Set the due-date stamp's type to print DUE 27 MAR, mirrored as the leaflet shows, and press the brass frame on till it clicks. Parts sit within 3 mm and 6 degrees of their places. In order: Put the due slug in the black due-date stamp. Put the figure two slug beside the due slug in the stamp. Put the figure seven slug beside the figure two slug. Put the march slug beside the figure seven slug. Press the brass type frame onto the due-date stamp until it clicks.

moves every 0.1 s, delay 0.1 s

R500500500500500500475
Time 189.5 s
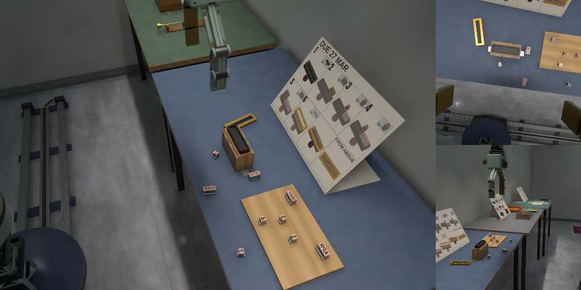C547 R491604413500600500533500406176e388464394

R503503500
R507507499500500500460
R515518497500501500460
R523530495500502500460
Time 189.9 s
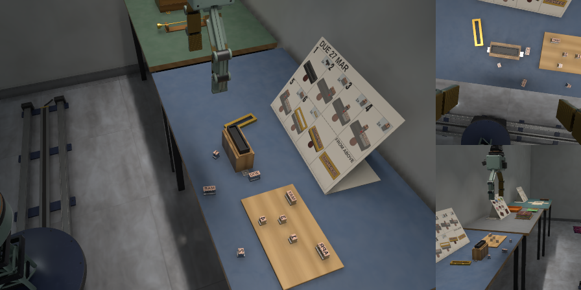C547 R494607413500600500533500406149e392466394

R530543494500508500460
R535552493500517500460
R535555493500528499460
R534557493500538498470
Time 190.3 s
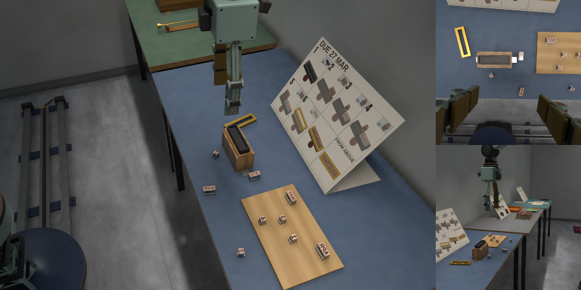C547 R507627410498600500510500401091e410480395

R529555494500543497460
R526554494499544497500
R524555495499544498488
R521555496500544497500
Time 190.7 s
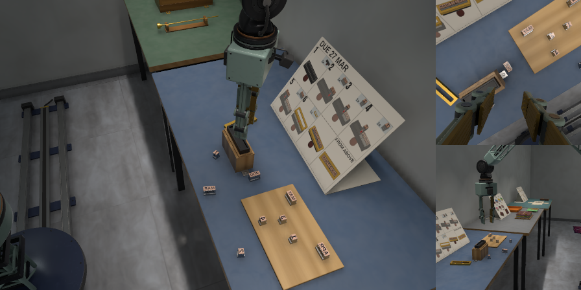C547 R518650408497600500450499413050e427495395

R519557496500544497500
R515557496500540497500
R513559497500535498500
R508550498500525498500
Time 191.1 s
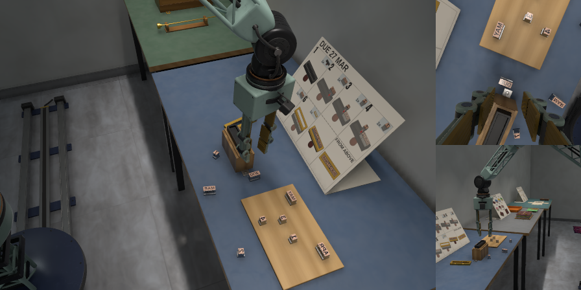C547 R526677406498600500409498459050e439512395

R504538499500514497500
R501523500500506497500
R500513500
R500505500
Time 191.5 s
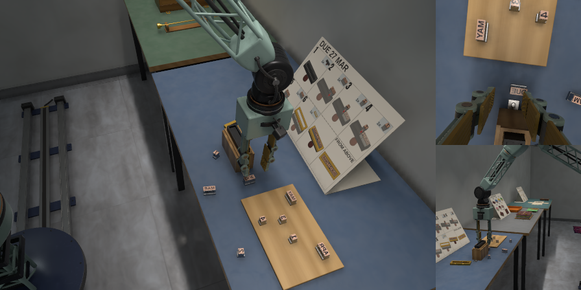C547 R526686406499600500405499467050e444518395

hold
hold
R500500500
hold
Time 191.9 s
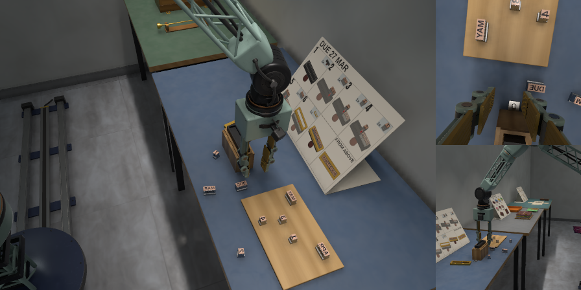C547 R526687406500600500406500467050e444518395

R498498499
R495495496
R489494490
R482496484
R480500482
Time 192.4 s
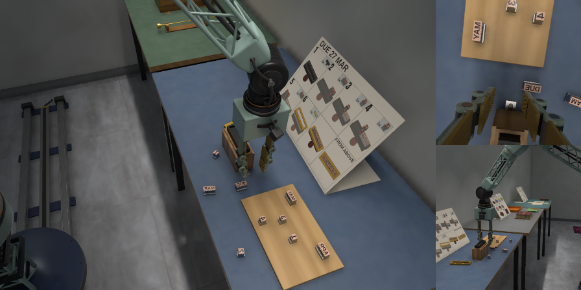C547 R523685403501600500406501467050e441514393

R482503484500501501500
R489504489
R494504494499500501500
R498503498
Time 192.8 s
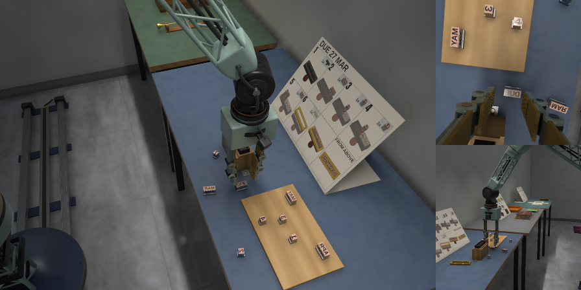C547 R517686397501600501405501468050e440512390

hold
hold
hold
R500504500
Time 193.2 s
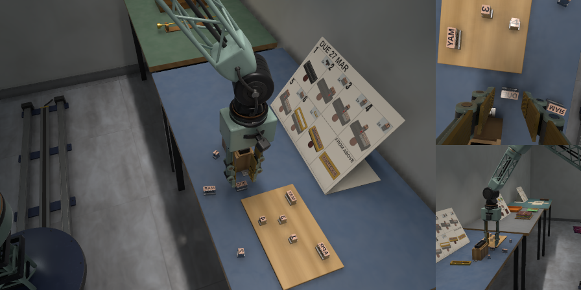C547 R516687397500600500405500468050e440512390

R499508499500501500500
R499512498
R499513498
R499512499
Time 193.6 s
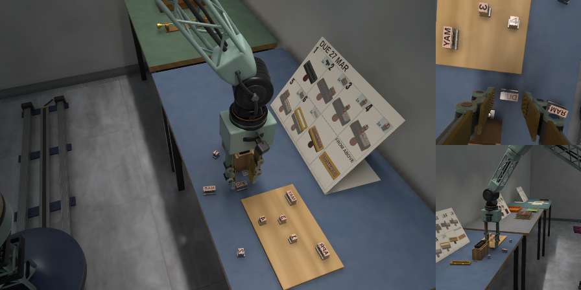C547 R516690397500600500405500468050e442515390

R500508500
R500503500
R500501500
R500501500500500500460
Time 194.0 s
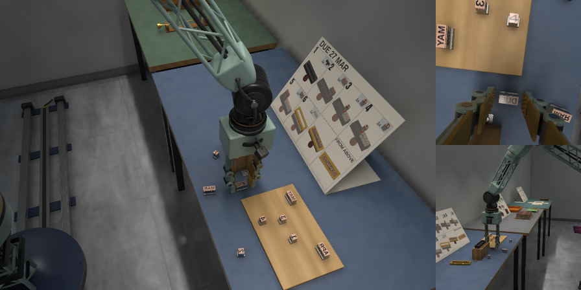C547 R516693396500600500405500468050e443516390

R500500500500500500460
R500500500500500500460
R500499500500500500464
R500500500
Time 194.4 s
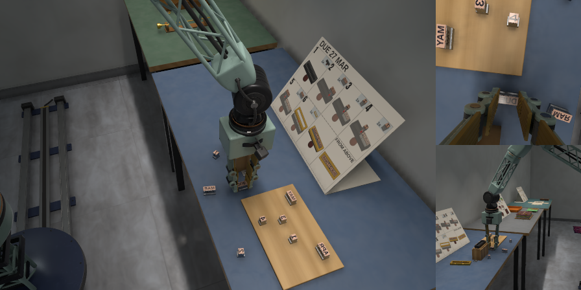C547 R516693396500600500405500468032e443516390

hold
hold
hold
R500495500500498500500
R500489500500495500500
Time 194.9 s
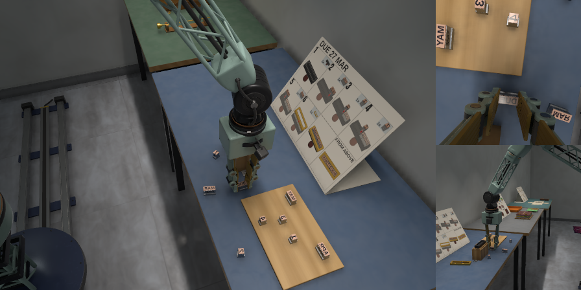C547 R516693396500600500405500467032e443516390

R500478501500486500500
R500469503500476500500
R500459507500465501500
R500453511500459501500
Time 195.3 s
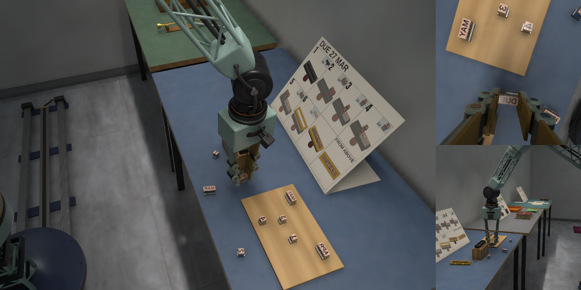C547 R516680398501600500421501439032e437508390

R501454520500455501500
R501457528500454501500
R501470535499454501500
R502483539500454501500
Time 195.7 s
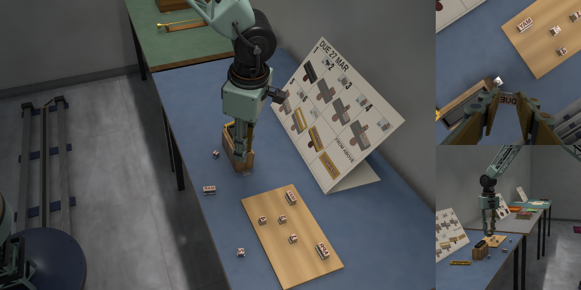C547 R516663408500600500476500403032e430499396

R501498536500457501500
R501507528501464500500
R501510518501475500500
R501508508501486499500
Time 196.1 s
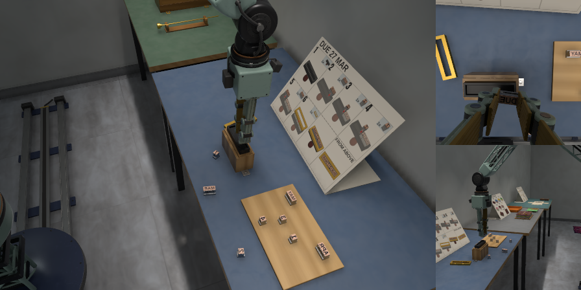C547 R517664420500600499528499404032e430501404

R500505502501494500500
R499502500501498500500
R500500500
hold
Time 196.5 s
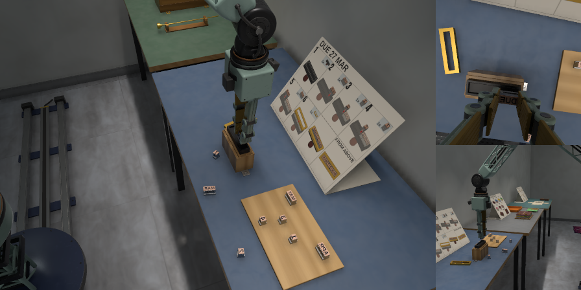C547 R517665421500600500533500406032e431502404

hold
R500502500
R500504500
R501505500
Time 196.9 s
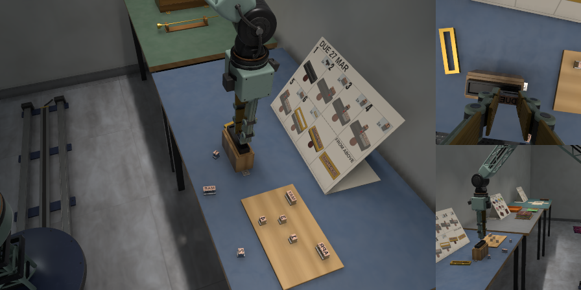C547 R517666421500600500533500406032e431502404

R500506500
R500506499500500499500
R500506499
R500505500
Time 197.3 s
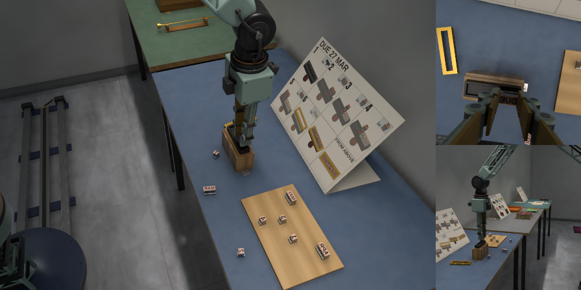C547 R517668421500600500533500406032e432503404

R500506500
R500506500
R501505499
R501504499
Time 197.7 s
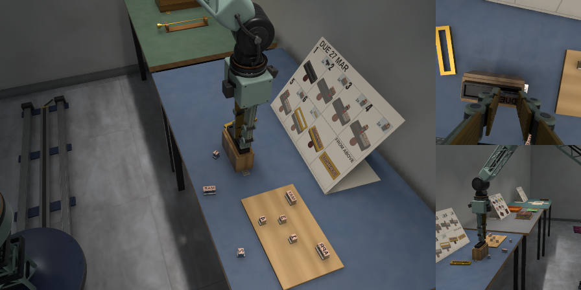C547 R517671421500600500533500406032e433505404

R500504499
R500503500500500500510
hold
hold
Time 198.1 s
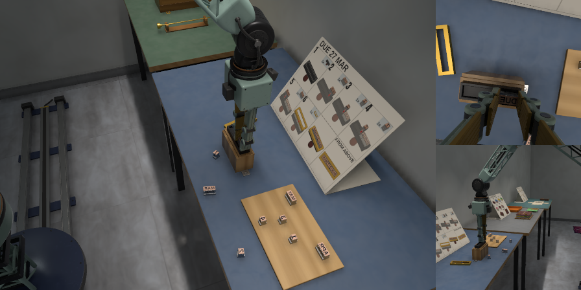C547 R517672421500600500533500406032e433506404

R500500500
hold
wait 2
R500495500
R500488499
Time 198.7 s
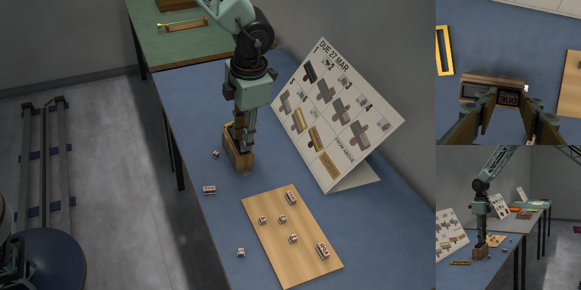C547 R517672421500600500533500406042e433505404

R499476494
R499467487500502500500
R498466471500508500500
R498472456500515501500
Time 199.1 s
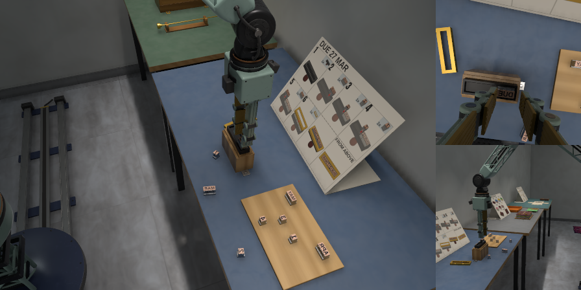C547 R517661417501600500531500405042e428498400

R497487444501525501500
R497500439500534501490
R496513438500539501500
R497519439499541501500
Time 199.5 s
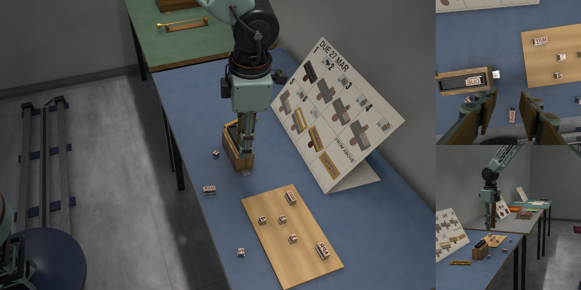C547 R516657394501600501492501400042e427495385

R497524440499542501500
R497528442499542501500
R496532444499542500500
R497534446498542500500
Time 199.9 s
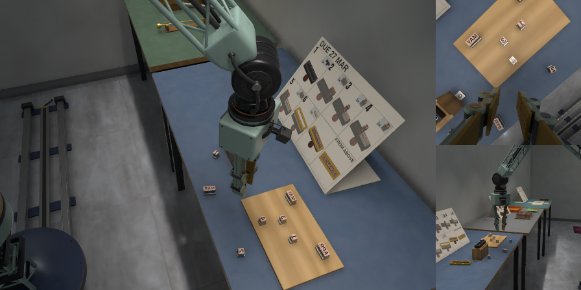C547 R514667369500600501436501423032e432500370

R497535453498542500500
R499534460498540500500
R498529472498534499500
R499522483498526499500
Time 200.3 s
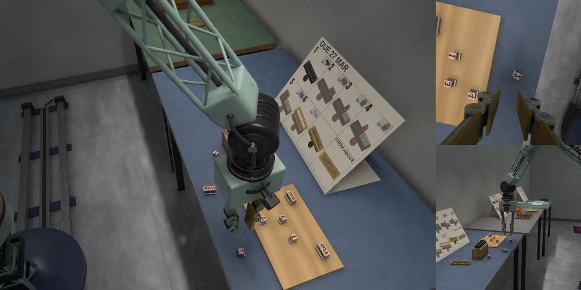C547 R513681350499600501404500472032e437509359

R499514492498517499500
R500508497499508499500
R500504500499503500500
hold
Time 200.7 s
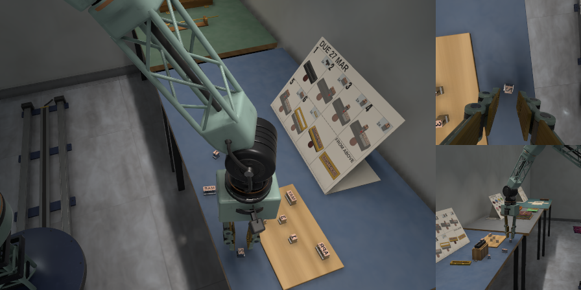C547 R513687347500600501400500494032e439511358

hold
R500500500
hold
R500504500
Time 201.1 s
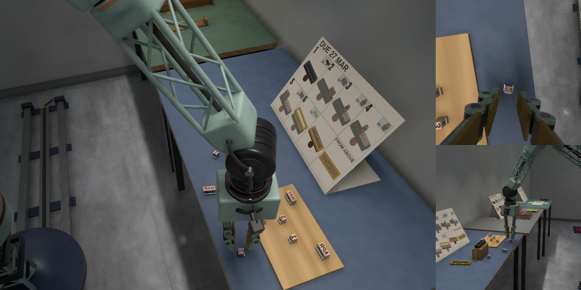C547 R513687347500600500400500494032e439511358

R501508499
R501512499500499500500
R500513500
R500510500
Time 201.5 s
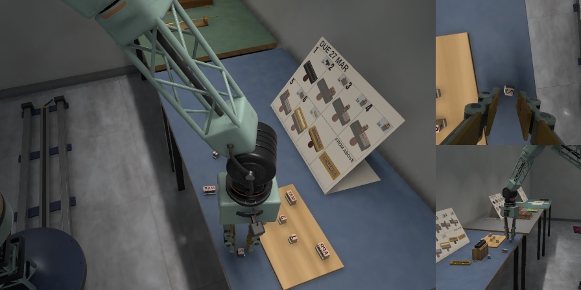C547 R513691347499600500400499493032e441514358

R500507500
R500503500
hold
R500501500
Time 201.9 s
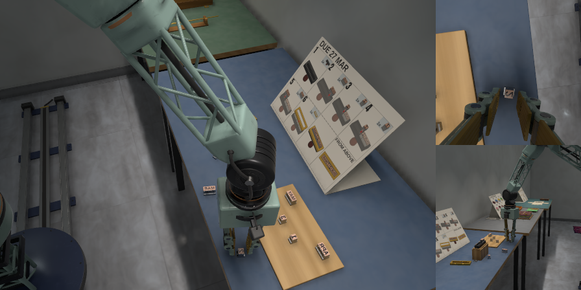C547 R513693347500600500400500493032e442516358

R500500500500500499468
hold
R500500500500500500500
hold
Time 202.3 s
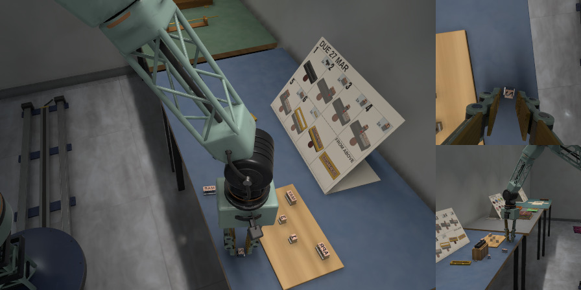C547 R513693347500600500400500493016e441515358

hold
hold
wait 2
R500495501
R500490505
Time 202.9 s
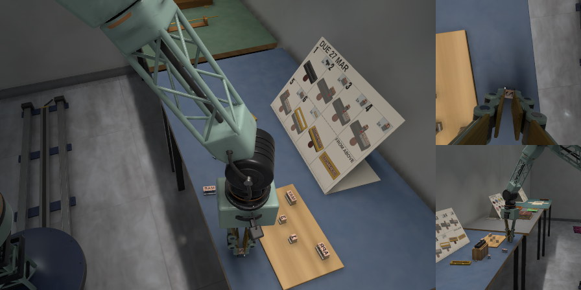C547 R513693347500600500400500493013e441515358

R500481515500498500500
R500475526500497500500
R500469539500496501500
R500469549500496501500
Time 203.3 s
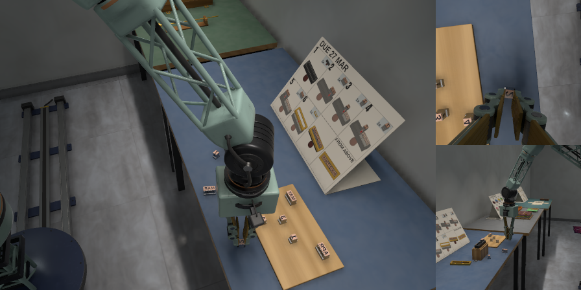C547 R513685355501600500400501490013e437508365

R501471556500495501500
R501472558500495501500
R501474558501495501500
R500477558501495501500
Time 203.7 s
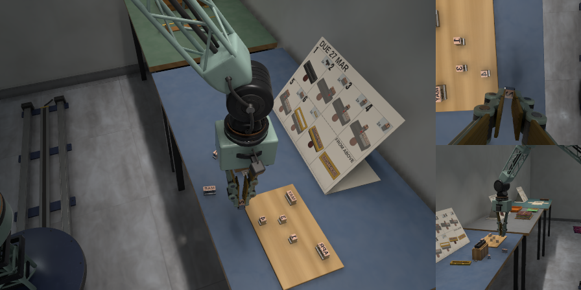C547 R513672378501600498401500484013e432501381

R500479559502495501500
R501481561502495501500
R501484561501495500500
R501487561501495500500
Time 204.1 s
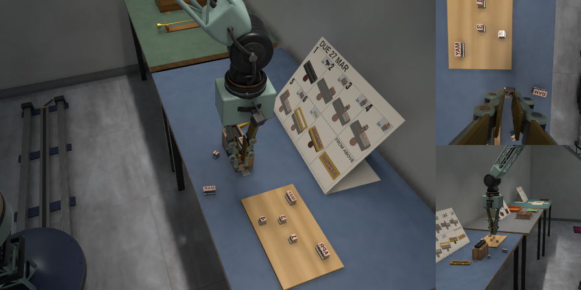C547 R514664402500600499403500476013e428497395

R500493557501495500500
R501499551502495500500
R501507537502496500500
R500512523502497500500
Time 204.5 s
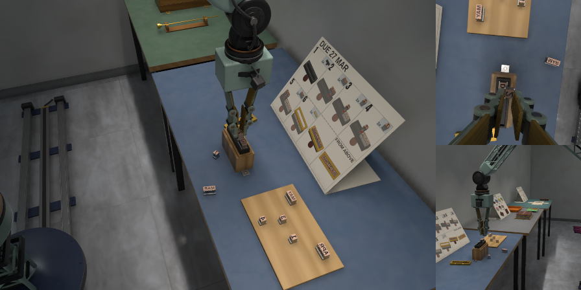C547 R514661425500600498405500469013e428499408

R500512510502498500500
R500508503
hold
hold
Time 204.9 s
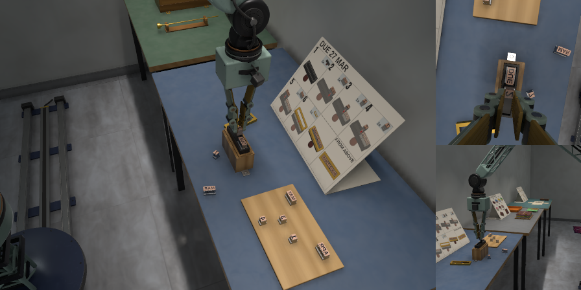C547 R514665429500600500406500467013e429501409

hold
R501501500
R501503500
R500505500
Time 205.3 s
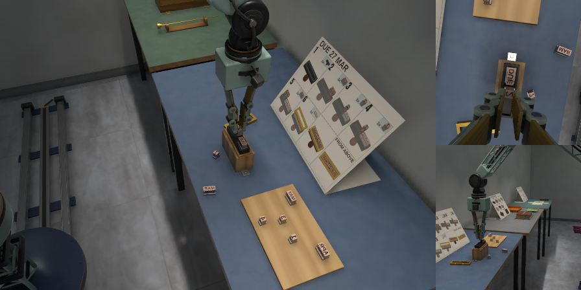C547 R514666429500600500406500467013e429502409

R500505500
R500506500
R500506500
R500506500
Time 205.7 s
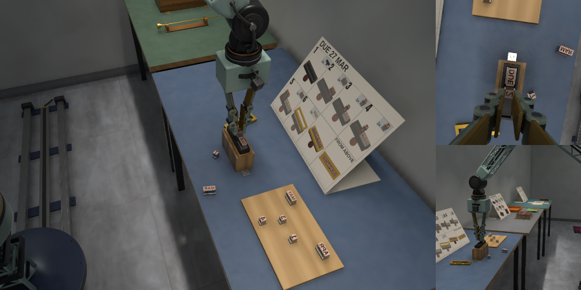C547 R514668429500600500405500467013e430503409

R500506499
R500506499
R500506499
R500505500
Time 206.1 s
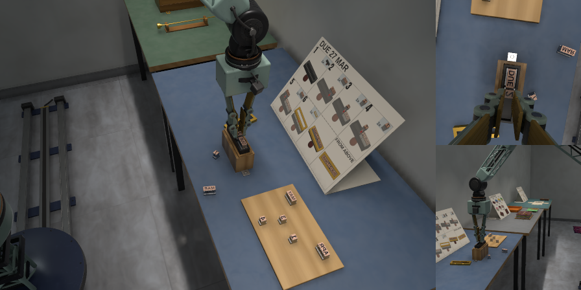C547 R514671429500600500406500467013e431504409

R500504499
R500503499
R500502500500500500510
hold
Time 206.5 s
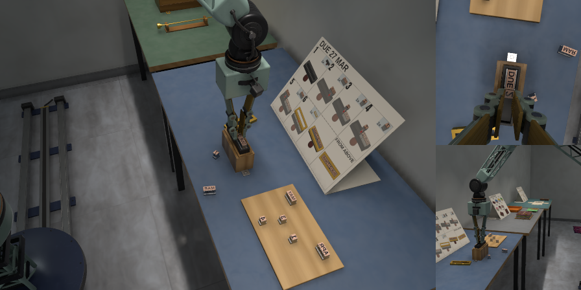C547 R514672429500600500406500467013e432505409

hold
hold
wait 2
R500495500500499499500
R500489500500497499500
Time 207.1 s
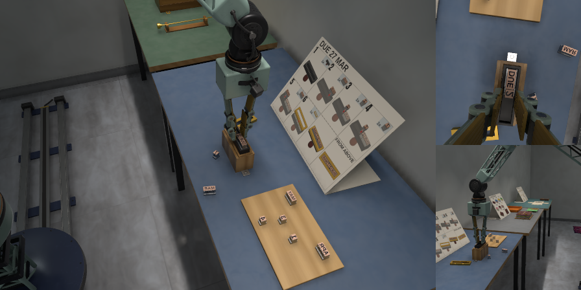C547 R514672429500600500406500467024e432505409

R496479500499494499500
R491474500498491498500
R479479502496487497500
R469492503495484496500
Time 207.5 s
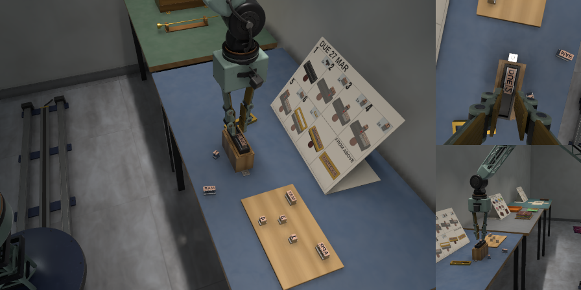C547 R511664429503600498409502458024e425496410

R462516503495483497500
R461533502495482497497
R472543502494482497500
R483543502494483498500
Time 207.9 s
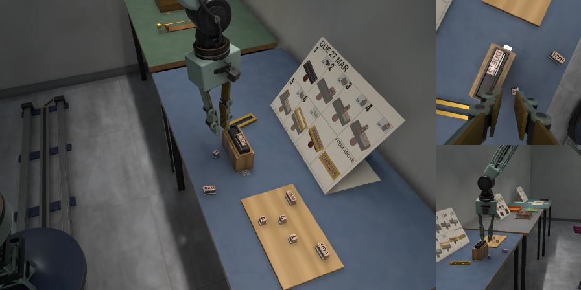C547 R496672430510599493423503436024e421494415

R493536502495486499500
R497526501496489499500
R498514500497493499500
R499508500498497499500
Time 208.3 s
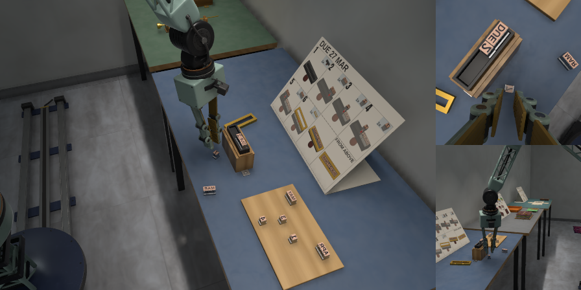C547 R493685431514598489437500422021e425501420

R500504500
hold
hold
hold
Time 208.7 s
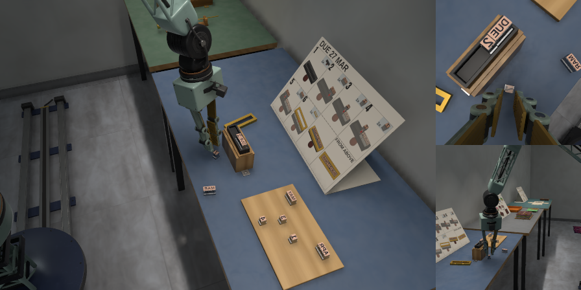C547 R493687431515598488438500421021e425501421

R501503499
R501507499
R502512498
R502513498
R502511499
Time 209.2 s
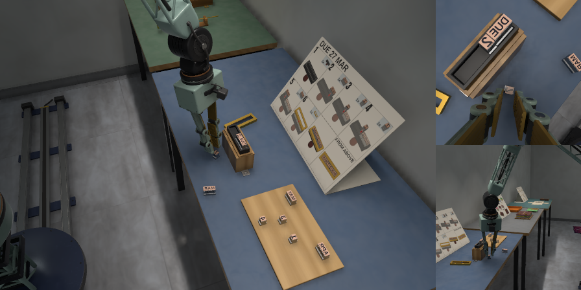C547 R494690430515598488438500421021e428504421

R501507500
R500503500
hold
hold
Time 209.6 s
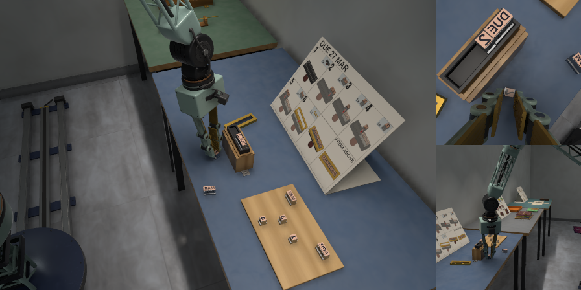C547 R494693430515598488438500421021e429506422

R500500500500500500479
R500500500
hold
hold
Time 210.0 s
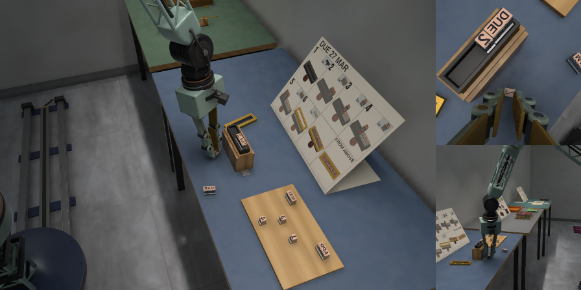C547 R494693430515598488438500421014e429506422

hold
hold
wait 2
R500494500
R500486500500503500500
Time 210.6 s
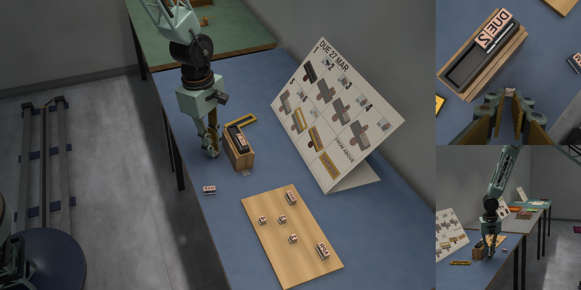C547 R494692430515598488438500421014e428505421

R500470500501508500500
R502457501501512501500
R507444501500517501500
R514441503500521502500
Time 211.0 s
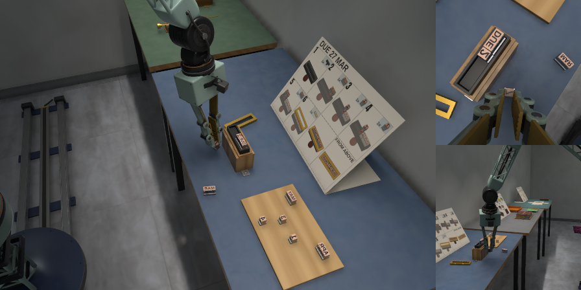C547 R495675430514598487426502433014e421495419

R526451506499522502500
R536468509499521501500
R536492509499519500500
R529507507499516499500
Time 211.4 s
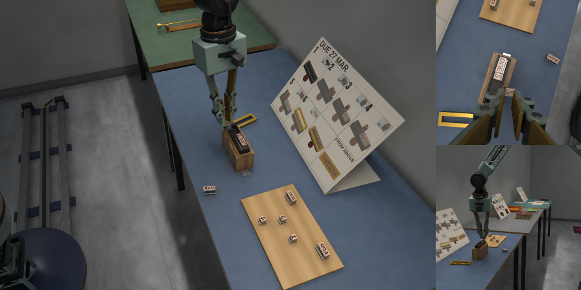C547 R507661433506598483409499458014e421496419

R518514504499510498500
R508511502499505498500
R502505500
hold
